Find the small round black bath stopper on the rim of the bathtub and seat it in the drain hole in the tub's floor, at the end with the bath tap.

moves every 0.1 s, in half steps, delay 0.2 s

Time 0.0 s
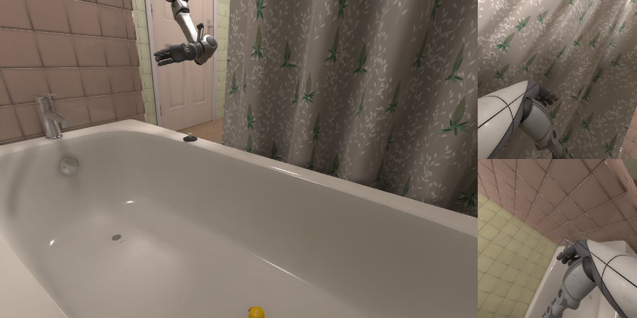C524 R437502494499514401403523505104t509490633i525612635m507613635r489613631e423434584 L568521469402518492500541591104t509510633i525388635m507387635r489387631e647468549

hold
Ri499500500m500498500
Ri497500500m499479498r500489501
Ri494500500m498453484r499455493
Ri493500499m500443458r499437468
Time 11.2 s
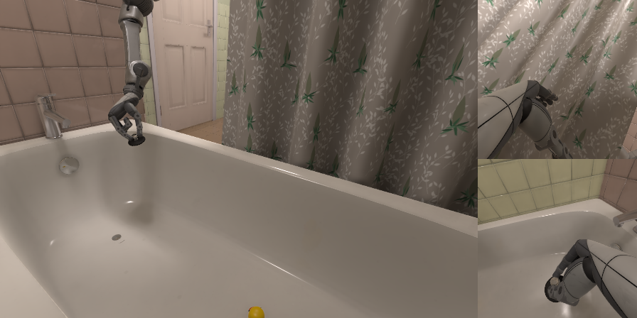C524 R414564428551577462416534457009t515530634i517561635m507549568r489546560e399450510 L568502468402518492500541591104t509510633i525388635m507387635r489387631e664484562

R469496474509534491500t501515496e509468431
R473494476507536495500t501515496
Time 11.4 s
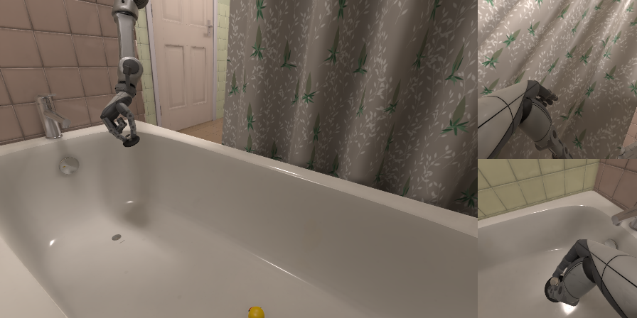C524 R410564425552577462415542468009t515530634i517561635m507549568r489546560e400446503 L568502468402518492500541591104t509510633i525388635m507387635r489387631e664484563

R476494479502536498500t501515496
R478494479500536502500t501515496
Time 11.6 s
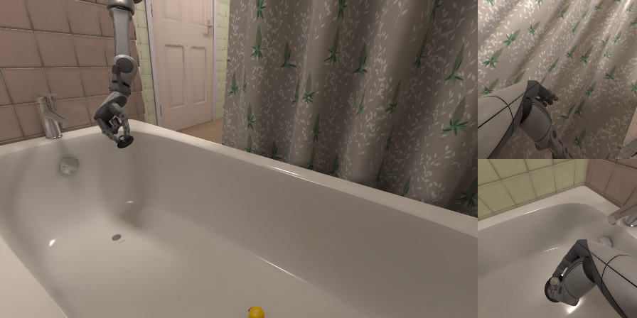C524 R407564422549576457413545481009t515530634i517561635m507549568r489546560e401443497 L568502468402518492500541591104t509510633i525388635m507387635r489387631e664484563

R482496482499538506500t501515496
R484494482499538508500
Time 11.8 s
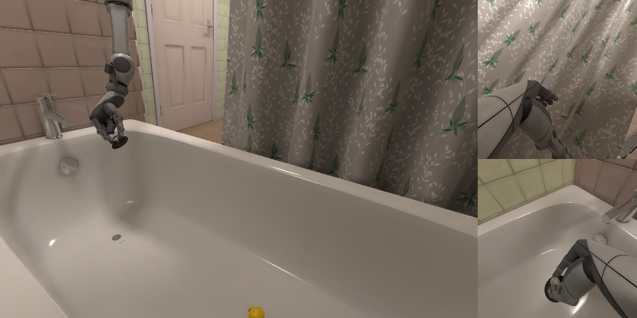C524 R404563419543576451411546492009t515530634i517561635m507549568r489546560e402442493 L568502468402518492500541591104t509510633i525388635m507387635r489387631e664484563

R488494484499536510500
R488494486499536512500
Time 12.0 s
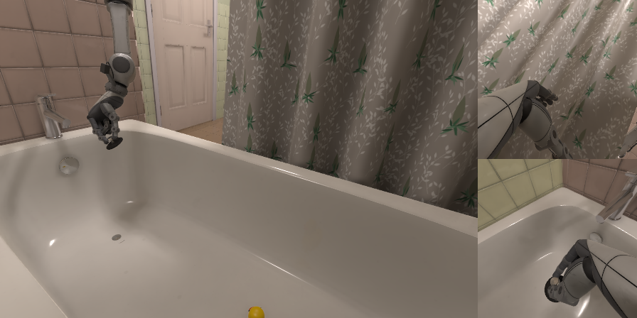C524 R401563417535576446410544505009t515530634i517561635m507549568r489546560e403441489 L568502468402518492500541591104t509510633i525388635m507387635r489387631e664484563

R490494487498536514500
R492492487498536514500
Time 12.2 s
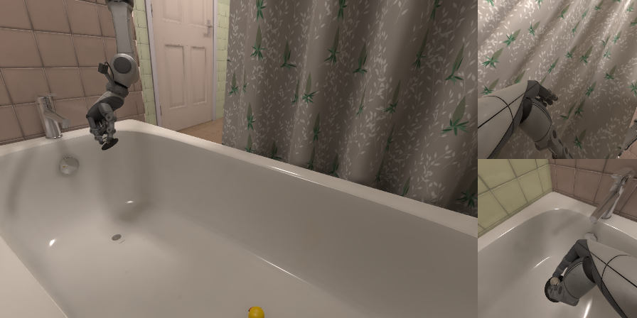C524 R399563415525577441410541516009t515530634i517561635m507549568r489546560e405441486 L568502468402518492500541591104t509510633i525388635m507387635r489387631e664484563

R494490487498534514500
R496490487498534516500
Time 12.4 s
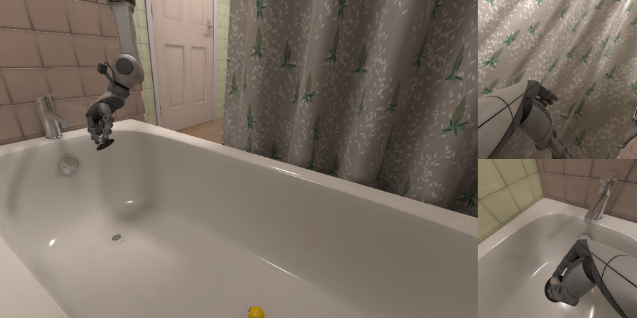C524 R397562414513578438411537528009t515530634i517561635m507549568r489546560e407441482 L568502468402518492500541591104t509510633i525388635m507387635r489387631e664484563

R495490489500534518500
R497490490500534518500
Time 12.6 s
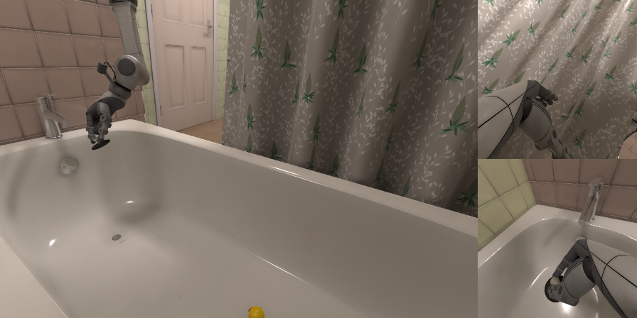C524 R396561412505578437413534536009t515530634i517561635m507549568r489546560e408442481 L568502468402518492500541591104t509510633i525388635m507387635r489387631e664484563

R497488492502534518500
R497486492502534518500
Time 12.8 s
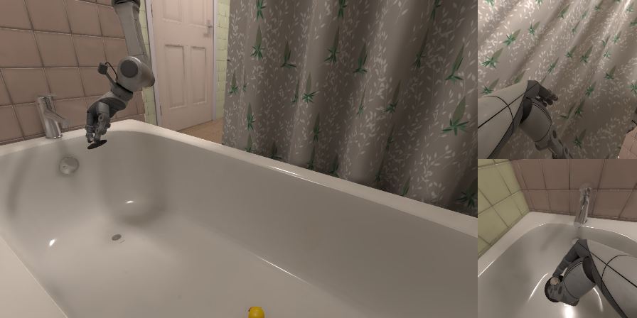C524 R395561411492577437416529546009t515530634i517561635m507549568r489546560e411443478 L568502468402518492500541591104t509510633i525388635m507387635r489387631e664484563

R501484492502534518500
R503484494504534519500
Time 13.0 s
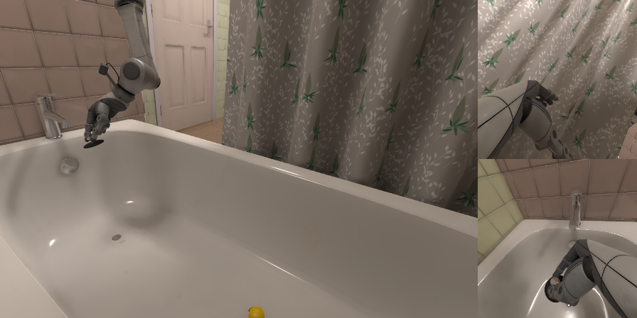C524 R393559410477576440422522559009t515530634i517561635m507549568r489546560e415446473 L568502468402518492500541591104t509510633i525388635m507387635r489387631e664484563

R504480497504534519500
R508478501504534519500
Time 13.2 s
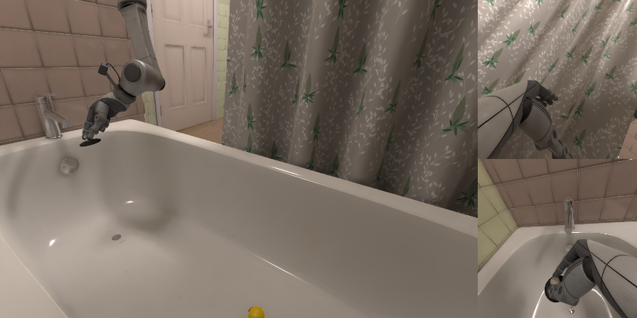C524 R392558410465575444429517568009t515530634i517561635m507549568r489546560e419448469 L568502468402518492500541591104t509510633i525388635m507387635r489387631e664484563

R511476505506534519500
R515474510507534521500
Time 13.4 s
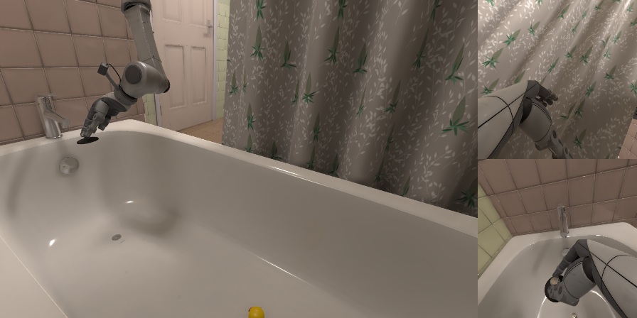C524 R392555410454573450436512576009t515530634i517561635m507549568r489546560e423450466 L568502468402518492500541591104t509510633i525388635m507387635r489387631e664484563

R518472514506528517500
R520472519502518512500
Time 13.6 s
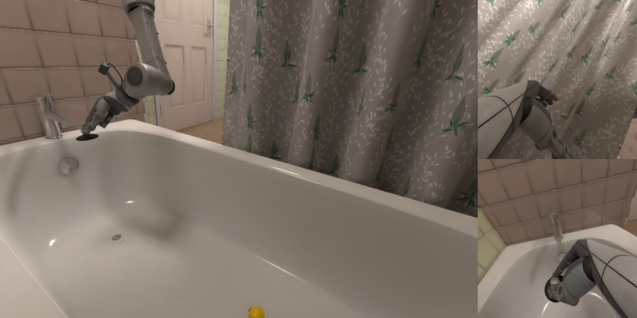C524 R392554410446571456443508582009t515530634i517561635m507549568r489546560e425451465 L568502468402518492500541591104t509510633i525388635m507387635r489387631e664484563

R516476518501510506500
R509488511502506502500
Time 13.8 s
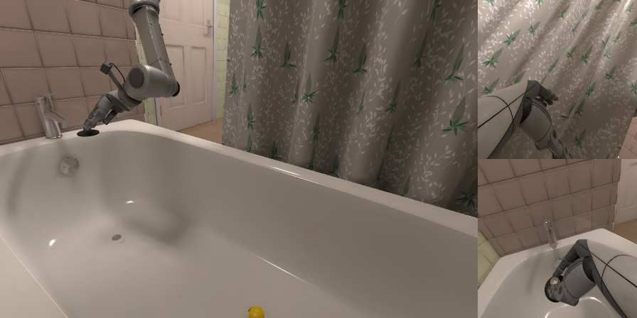C524 R394550412436568465453502588009t515530634i517561635m507549568r489546560e429452462 L568502468402518492500541591104t509510633i525388635m507387635r489387631e664484563

hold
hold
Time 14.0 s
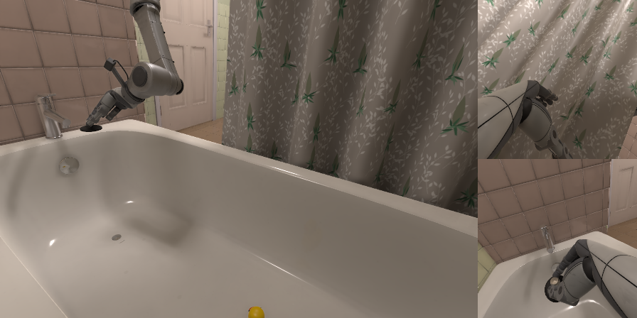C524 R395548414434567467456501590009t515530634i517561635m507549568r489546560e428451462 L568502468402518492500541591104t509510633i525388635m507387635r489387631e664484563

hold
R502496502
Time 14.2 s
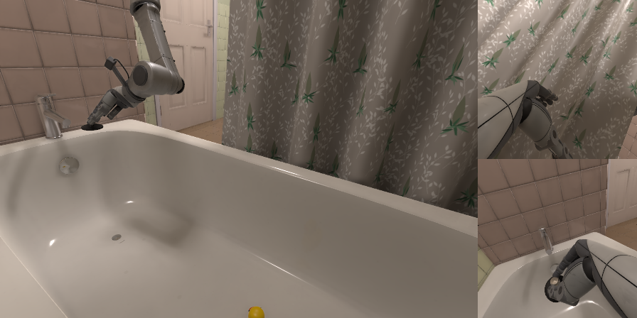C524 R395548414433567468456500590009t515530634i517561635m507549568r489546560e429451462 L568502468402518492500541591104t509510633i525388635m507387635r489387631e664484563

hold
hold
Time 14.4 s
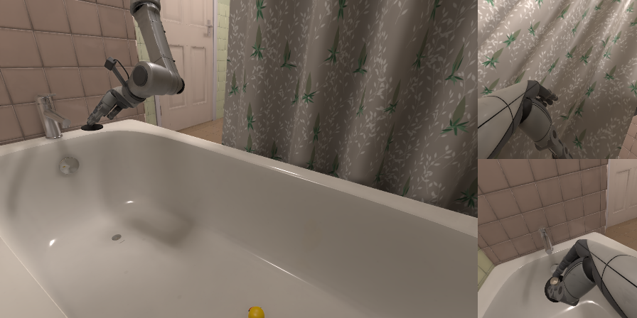C524 R395548414433567468457500590009t515530634i517561635m507549568r489546560e429451462 L568502468402518492500541591104t509510633i525388635m507387635r489387631e664484563

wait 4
R500500502
R500504502 L502504502
R500510500e502516500 L500512502e498514502
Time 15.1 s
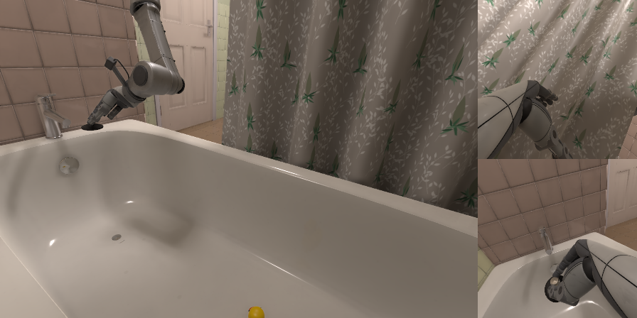C524 R395548414433567468457500590009t515530634i517561635m507549568r489546560e429451462 L568502468402518492500541591104t509510633i525388635m507387635r489387631e664484563

R502516500e500522500 L500518502e498524502
R502524502e498528500 L502524502e500530500
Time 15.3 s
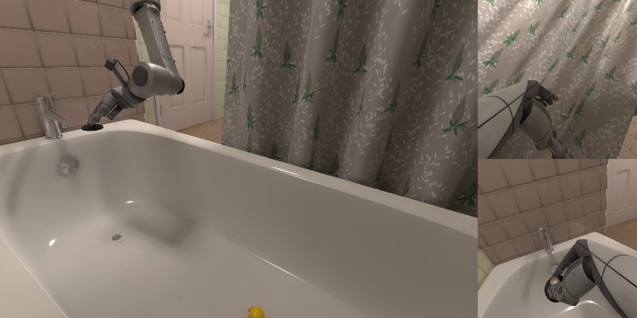C524 R395548414433567468457500590009t515530634i517561635m507549568r489546560e429452462 L568503468402518492500541591104t509510633i525388635m507387635r489387631e664484563

R500528502e500532500 L502530502e502534498
R500536502e500540500 L500538502e500540498
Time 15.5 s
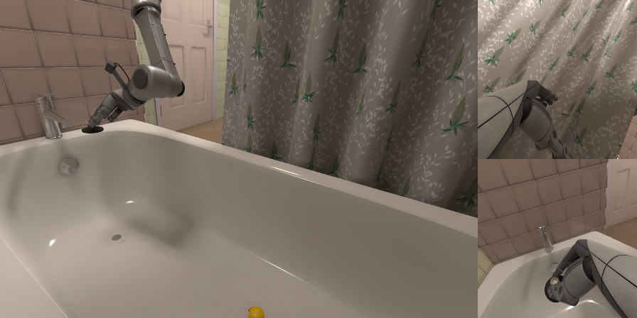C524 R396551414433567468456500590009t515530634i517561635m507549568r489546560e429455462 L568505468402518492500541591104t509510633i525388635m507387635r489387631e664488563

R500542500e502546498 L500544502e498544498
R500548500t502516496i502488496e506550499 L500548502e498546498
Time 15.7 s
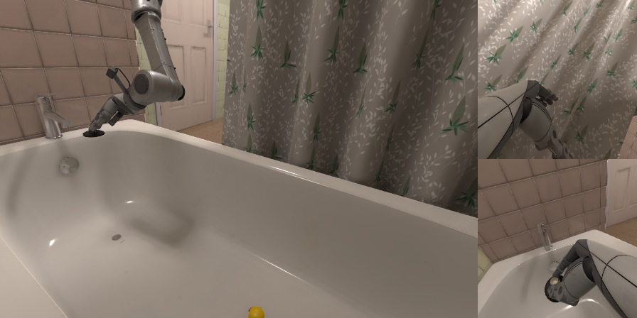C524 R395554414433567468456500590009t515530634i517561635m507549568r489546560e429457462 L568508468402518492500541591104t509510633i525388635m507387635r489387631e664489563

R502552502e508554499 L502554502e496546498
R502546502e506550501 L502548500e498544498
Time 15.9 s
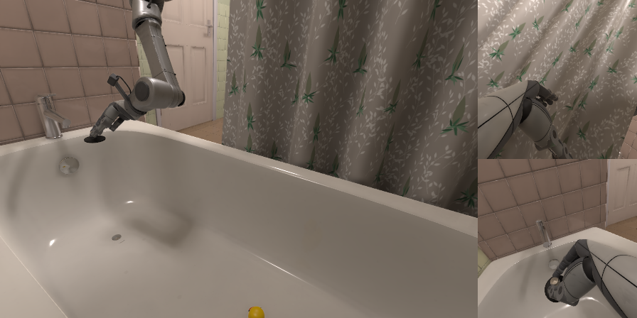C524 R395558414433567468456500590009t515530634i517561635m507549568r489546560e429462462 L568513469402518492500541591104t509510633i525388635m507387635r489387631e664494563

R502538502e502544500 L500540500e500542498
R500536500e500540500 L500536502e500542498
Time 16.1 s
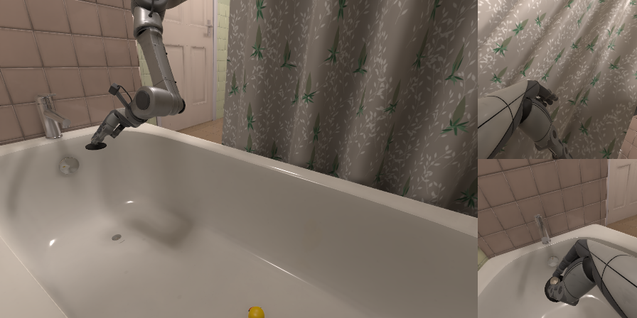C524 R395566414433567468457500590008t515531634i517562636m507549568r489546560e430470462 L568520469402518492500541591104t509510633i525388635m507387635r489387631e664501563

R500538500e500542498 L500540502e500542498
R500540500e502542498 L502542500e500542498
